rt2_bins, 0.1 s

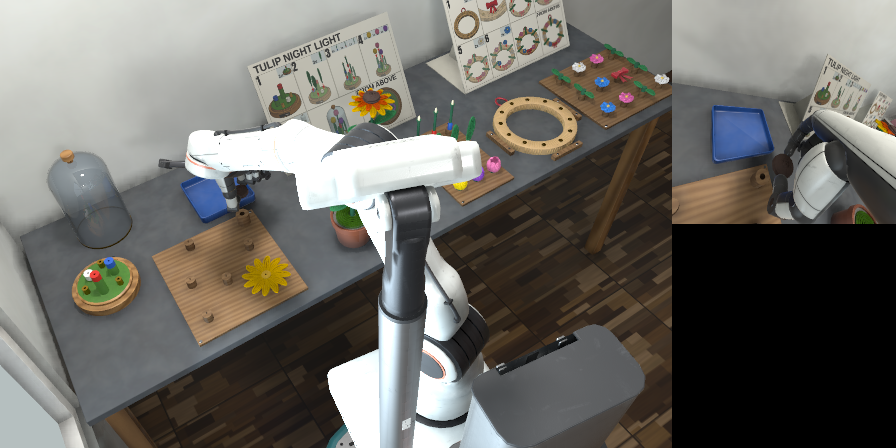R 657 197 98, 0 0 -100, 82 -57 0, 21, tips 24 38 154, 25 96 156, 9 64 89, -14 61 80, -31 60 72. Base. Camera -375 340 1153, 61 -22 -76, -40 -92 -5

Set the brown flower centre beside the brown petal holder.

0 128 128 125 128 128 128 244 128 128 128 128 128 128 128 128 128 128 128 128 128 128 128 128 128 128
